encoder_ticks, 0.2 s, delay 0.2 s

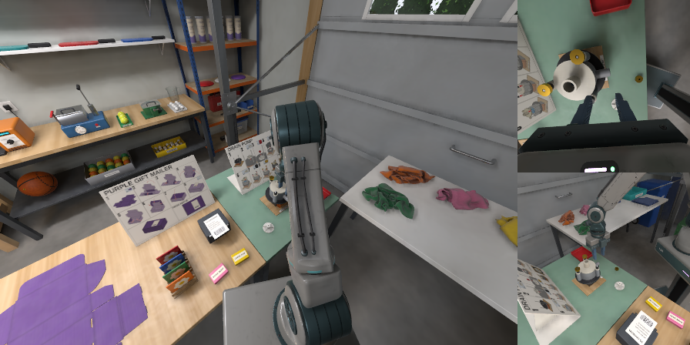R joints -4 34 -18 107 16 41 44, 543 -91 186, 1 0 -100, -92 -38 -1, 42. Torso joints 603. Base. Camera 5 135 821, 72 -13 -68, -18 -98 0
2008,2434,1839,3270,2228,2513,2545,42,603,0,0,2048

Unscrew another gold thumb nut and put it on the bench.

1910,2556,1717,3037,2336,2671,3045,42,603,0,0,2048
